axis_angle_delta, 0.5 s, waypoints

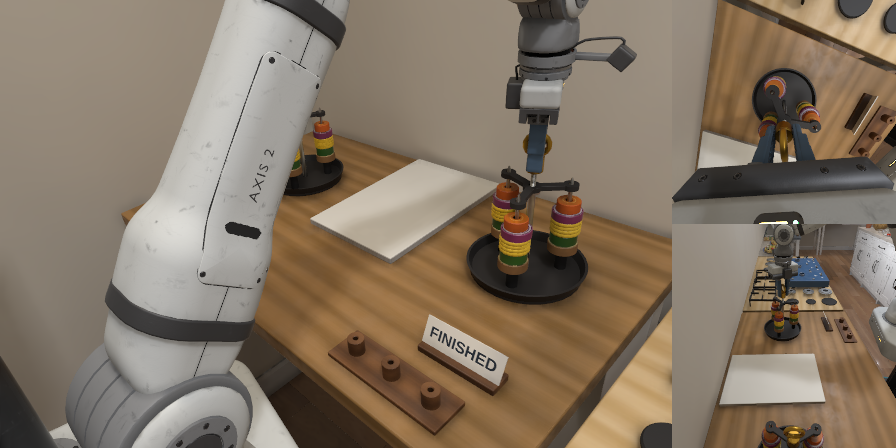R 634 123 1061, 0 0 -100, -81 -59 0, 24. Base. Camera 72 -319 1393, 39 76 -52, 85 -52 -11

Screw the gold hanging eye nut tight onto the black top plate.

position: 0.0 0.0 -1.2; rotation: -0.02 -0.06 -1.00 0.9; gripper: 0.0
base: 0.0 0.0 0.0
